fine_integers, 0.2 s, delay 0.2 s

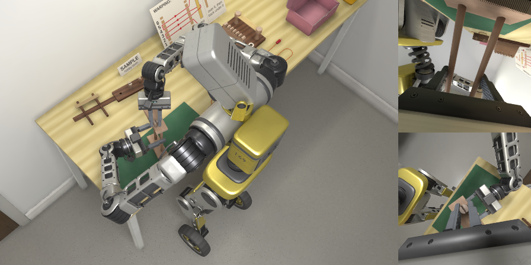R 258 154 265, -31 29 -90, 70 72 0, 17. L 278 126 124, -34 -94 0, 94 -34 0, 72. Base. Camera -266 623 1557, 26 -38 -89, -74 -67 6
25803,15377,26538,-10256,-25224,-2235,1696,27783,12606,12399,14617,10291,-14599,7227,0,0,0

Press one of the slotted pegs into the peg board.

25796,15333,26030,-10309,-25346,-2189,822,27767,12587,12442,14616,10277,-14583,6439,-9,-6,-2
